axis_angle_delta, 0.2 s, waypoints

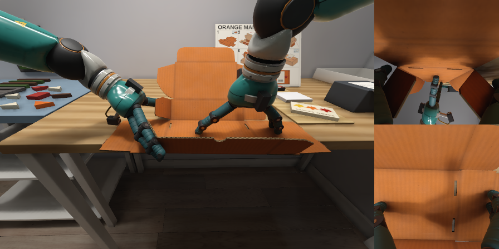R 471 -125 803, 22 0 -98, 6 -100 1, 126, tips 0 -97 131, 12 94 134, -12 96 133. L 466 40 817, -4 -77 -63, 100 -6 1, 126, tips 0 103 125, 12 -87 138, -12 -101 130. Base. Head 0 32. Camera 192 1 997, 85 0 -53, 0 -100 0

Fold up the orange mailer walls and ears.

right position: -0.1 -0.2 -1.3; rotation: 0.21 0.26 0.94 1.5; thumb: 0.0 1.6 0.9; index: 0.0 0.0 0.0; middle: 0.0 -1.4 0.6
left position: 0.1 0.2 0.5; rotation: 0.24 0.37 0.90 0.2; thumb: 0.0 -0.1 0.1; index: 0.0 0.2 0.2; middle: 0.0 0.2 0.2
base: 0.0 0.0 0.0
